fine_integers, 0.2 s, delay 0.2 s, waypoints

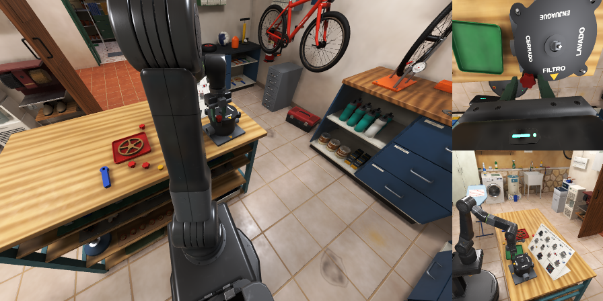R 476 -212 159, 0 0 -100, 19 -98 0, 42. Base. Camera -95 -29 586, 62 -24 -74, -36 -93 0
47611,-21155,15941,-31276,-2936,-73,4165,0,0,0

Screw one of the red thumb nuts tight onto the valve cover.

47644,-21220,15955,-29924,-9500,-61,4165,7,12,-5
